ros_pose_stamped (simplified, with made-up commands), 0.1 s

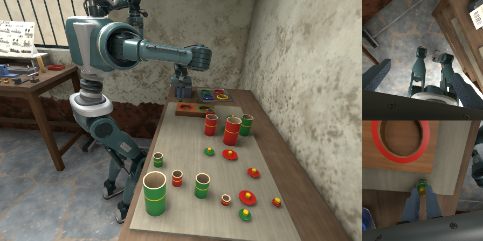R 378 -207 880, -1 -1 -100, -90 43 0, 12. L 313 163 1160, 0 0 -100, 0 -100 0, 110. Base. Camera -278 -989 1321, 56 65 -51, 77 -63 4
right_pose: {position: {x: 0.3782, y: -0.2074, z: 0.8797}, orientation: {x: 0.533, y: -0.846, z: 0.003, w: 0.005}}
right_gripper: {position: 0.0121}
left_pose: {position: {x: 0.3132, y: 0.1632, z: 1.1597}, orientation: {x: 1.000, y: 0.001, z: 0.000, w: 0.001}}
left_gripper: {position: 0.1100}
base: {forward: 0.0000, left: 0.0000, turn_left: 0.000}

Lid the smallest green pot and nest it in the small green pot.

right_pose: {position: {x: 0.3778, y: -0.2093, z: 0.9097}, orientation: {x: 0.533, y: -0.846, z: 0.003, w: 0.005}}
right_gripper: {position: 0.0000}
left_pose: {position: {x: 0.3129, y: 0.1633, z: 1.1602}, orientation: {x: 1.000, y: 0.001, z: 0.000, w: 0.001}}
base: {forward: -0.0001, left: 0.0000, turn_left: 0.000}
